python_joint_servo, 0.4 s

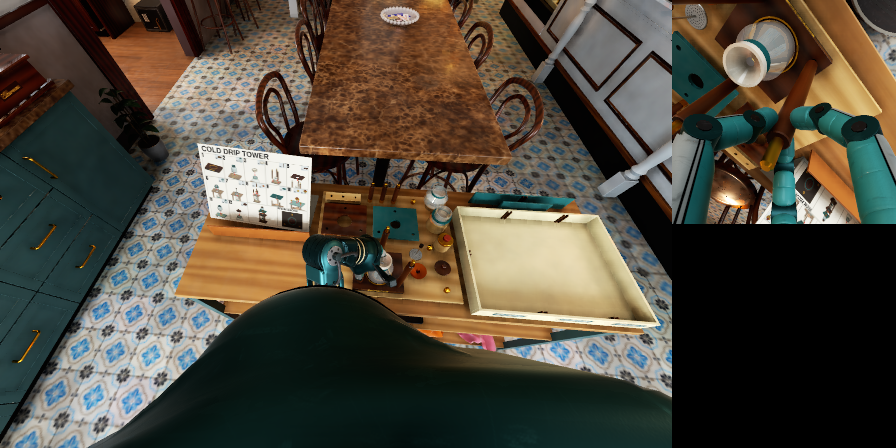R joints 7 -5 137 -51 -102 -120, 349 -143 223, 20 -20 -96, -1 98 -21, 14, tips 0 -15 150, 13 7 151, -13 8 151. Torso joints 769. Base. Head -11 59. Camera 97 -13 869, 51 -10 -85, -19 -98 0
arm.servo_j([0.124, -0.090, 2.394, -0.886, -1.784, -2.087])
arm.gripper.move(0.014)
arm.move_thumb(0.000, -0.015, 0.150)
arm.move_index(0.013, 0.007, 0.151)
arm.move_middle(-0.013, 0.008, 0.151)
torso.move(0.769)
base.move(0.000, 0.000, 0.000)
head.move(-0.191, 1.024)

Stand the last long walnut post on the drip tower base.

arm.servo_j([0.119, -0.106, 2.365, -0.881, -1.758, -2.048])
arm.gripper.move(0.020)
arm.move_thumb(0.000, 0.011, 0.134)
arm.move_index(-0.018, -0.011, 0.126)
arm.move_middle(0.019, -0.012, 0.124)
